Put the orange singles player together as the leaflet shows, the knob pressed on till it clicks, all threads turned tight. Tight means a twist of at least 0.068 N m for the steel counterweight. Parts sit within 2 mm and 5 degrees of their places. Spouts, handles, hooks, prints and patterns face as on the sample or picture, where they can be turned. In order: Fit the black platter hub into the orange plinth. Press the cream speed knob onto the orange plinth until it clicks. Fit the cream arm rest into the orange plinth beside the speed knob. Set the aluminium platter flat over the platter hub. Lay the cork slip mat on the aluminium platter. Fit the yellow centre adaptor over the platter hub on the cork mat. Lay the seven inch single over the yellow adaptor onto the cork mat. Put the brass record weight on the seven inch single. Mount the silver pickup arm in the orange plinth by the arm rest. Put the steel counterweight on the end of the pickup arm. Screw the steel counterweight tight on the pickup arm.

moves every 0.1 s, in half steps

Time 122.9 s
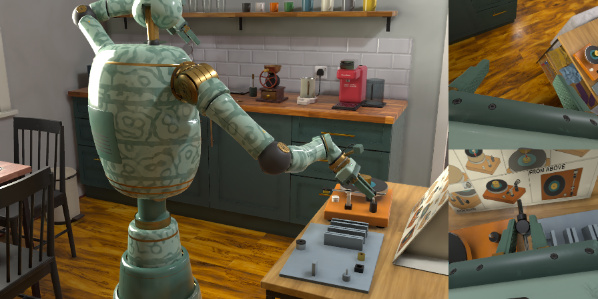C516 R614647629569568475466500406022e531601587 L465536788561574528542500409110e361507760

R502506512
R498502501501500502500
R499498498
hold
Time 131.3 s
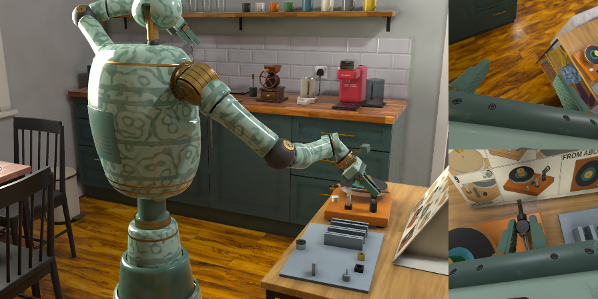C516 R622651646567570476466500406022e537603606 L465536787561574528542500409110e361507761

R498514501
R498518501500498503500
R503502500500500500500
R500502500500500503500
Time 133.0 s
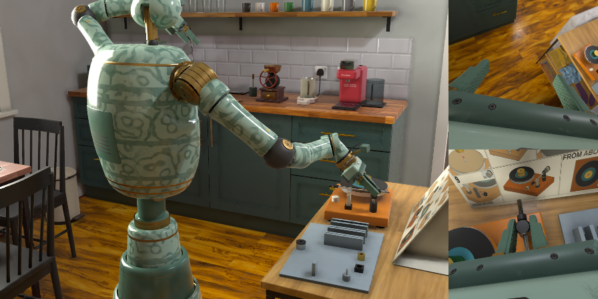C516 R622651646568569475466500406022e537603607 L464536787561574528542500409110e361507761

R500502500500500503500
hold
hold
hold
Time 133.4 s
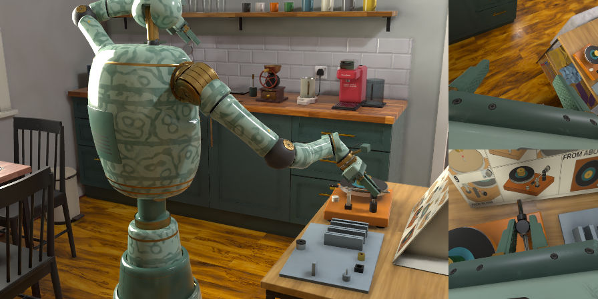C516 R622651646567570475466500406022e537603607 L465536787561574528542500409110e361507761

hold
R501500502
R501496502
R503496503
R504496505
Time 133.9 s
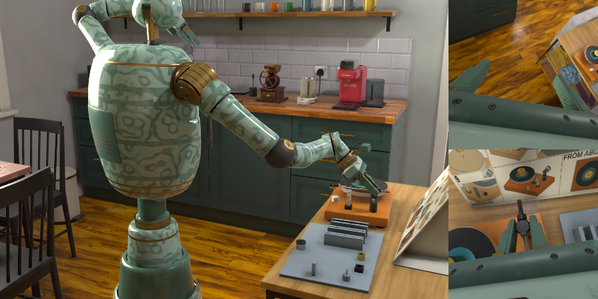C516 R623651646567570475466499406022e537603607 L465536787561574528542500409110e361507761

hold
hold
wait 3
R498498501502500499500
R498502501
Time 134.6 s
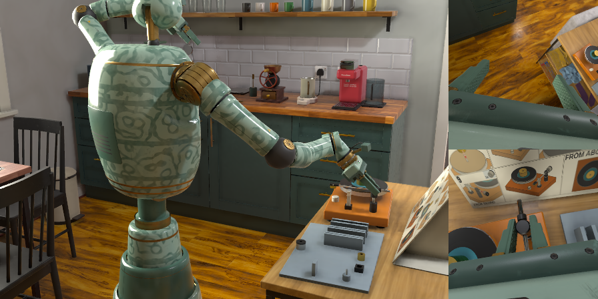C516 R623651647567570476466500406022e537603608 L465536787561574528542500409110e361507761

R500506500
R500508500
R499508498
R500510500
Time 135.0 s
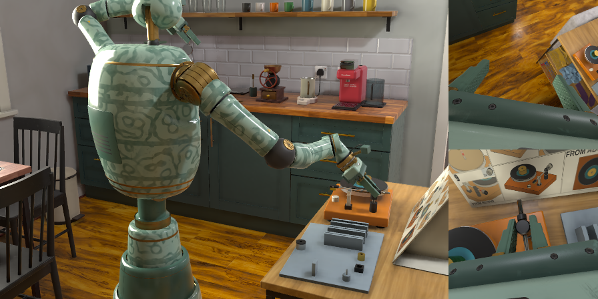C516 R623653647567570476466500406022e537604608 L465536787561574528542500409110e361507761

R500510500
R500508500
R500510500
R500510500
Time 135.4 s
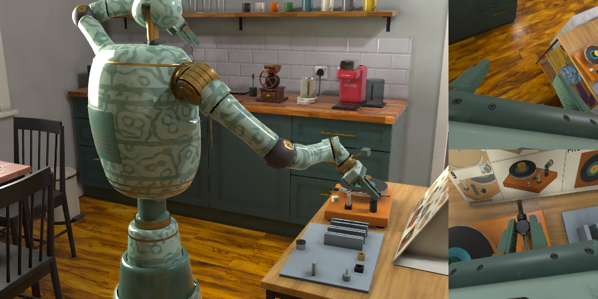C516 R623655647567570476466500406022e537604609 L465536787561574528542500409110e361507761

R500508500
R500506500
R500506500
hold
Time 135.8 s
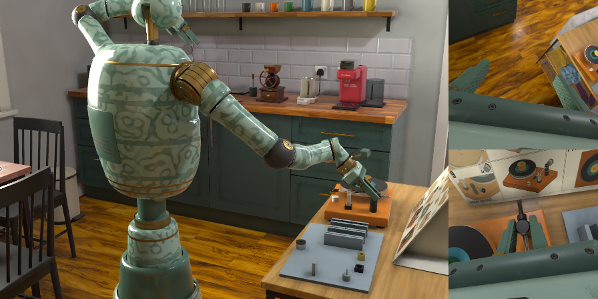C516 R623656647567570475466500406022e537604609 L465536787561574528542500409110e361507761

R500500500
hold
hold
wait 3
R500500500500500500512
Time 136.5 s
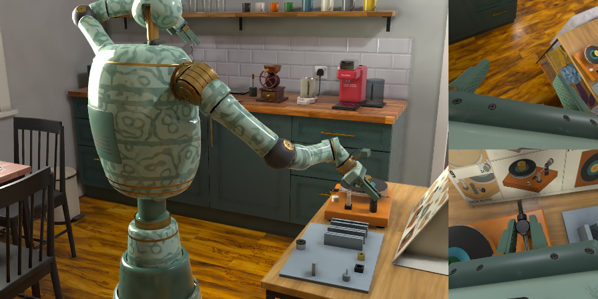C516 R623656647567570476466500406022e537604609 L465536787561574528542500409110e361507761

hold
hold
R499500498
hold
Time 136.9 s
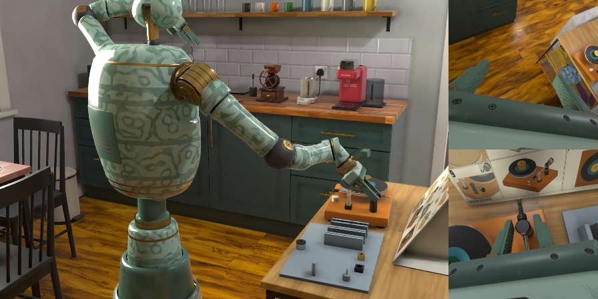C516 R623656647567570476466500406034e537604609 L465536787561574528542500409110e361507761

R497494500
R496486501
R489476499
R478468495
